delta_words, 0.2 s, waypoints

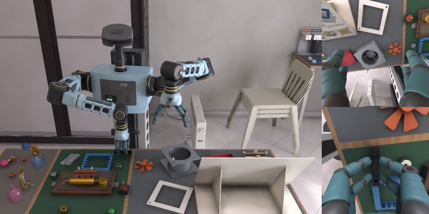R -189 885 1272, 0 100 0, -10 0 -100, 12, tips 18 -15 131, 19 14 131, -19 15 130, -19 -14 131. L 42 611 1093, 0 100 0, -99 0 17, 112, tips 19 66 131, 19 -66 131, -19 -66 131, -19 66 131. Base. Camera 1733, 0 45 89, 100 0 0

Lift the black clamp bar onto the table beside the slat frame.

R right 1 down 33 ccw 1 close 12t500505497i500490496m500491497r500509497 L right 0 tipaway 0 B500500500
